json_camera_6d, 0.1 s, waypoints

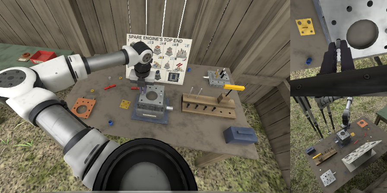R -12 -31 654, 0 59 81, 99 13 -10, 8. Base. Head 0 54. Camera 694, 0 -59 -81
{"arm": {"position": [-0.012, -0.031, 0.654], "rotation": [0.165, -0.794, 0.585, 0.986, 0.133, -0.097], "gripper": 0.008}, "base": [0.000, 0.000, 0.000], "head": [0.000, 0.944]}

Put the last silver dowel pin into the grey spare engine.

{"arm": {"position": [-0.012, -0.021, 0.668], "rotation": [0.156, -0.795, 0.587, 0.988, 0.125, -0.094], "gripper": 0.006}, "base": [0.000, 0.000, 0.000], "head": [-0.005, 0.944]}
